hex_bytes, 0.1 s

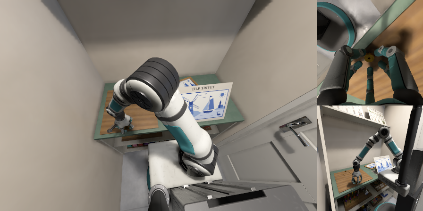R -238 742 310, 0 100 0, 3 0 100, 44, tips 0 -30 146, 28 -9 146, 18 24 146, -17 24 147, -29 -9 146. Base. Head -8 56. Camera 778, 0 83 56, 100 0 0

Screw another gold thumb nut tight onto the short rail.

80A7FA82C800800800BBA8008008007F48078047F67F380580C7EF7FC81B802801800800800800800
